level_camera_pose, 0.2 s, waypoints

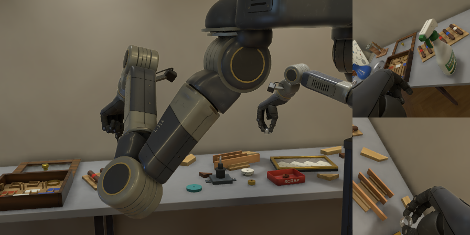R 327 349 1491, 0 100 1, -61 -1 79, 11, tips 15 33 124, 25 60 126, 5 58 125, -10 42 56, -22 42 51. L -137 262 1019, 0 100 0, 60 0 -80, 31, tips 15 -15 124, 15 -78 125, 7 -44 74, -10 -40 66, -21 -39 60. Base. Camera 487, -1 20 98, 100 3 0
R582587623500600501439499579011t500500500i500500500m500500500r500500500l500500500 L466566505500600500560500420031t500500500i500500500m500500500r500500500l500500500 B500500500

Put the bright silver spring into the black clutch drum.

R562587606500600501433500574000t504532485i495480492m500484492r500502499l501499501 L466566505500600500560500420032t500501500
